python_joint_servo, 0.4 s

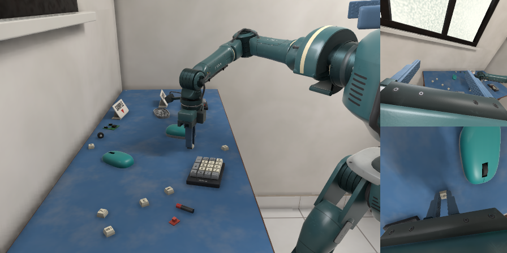R joints 38 94 -52 114 -95 75 73, 336 -453 21, 2 -2 -100, -78 -63 0, 16. L joints 61 38 -14 130 -108 68 23, 428 97 431, 62 -78 -7, -78 -62 3, 110. Torso joints 355. Base. Camera 782 311 444, -46 -80 -38, -86 51 0
right.servo_j([0.658, 1.639, -0.915, 1.998, -1.657, 1.309, 1.282])
right.gripper.move(0.016)
left.servo_j([1.064, 0.661, -0.249, 2.271, -1.882, 1.184, 0.394])
left.gripper.move(0.110)
torso.move(0.355)
base.move(0.000, 0.000, 0.000)

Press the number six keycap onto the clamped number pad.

right.servo_j([0.712, 1.760, -0.858, 2.007, -1.524, 1.373, 1.042])
right.gripper.move(0.014)
left.servo_j([1.065, 0.661, -0.250, 2.272, -1.882, 1.184, 0.394])
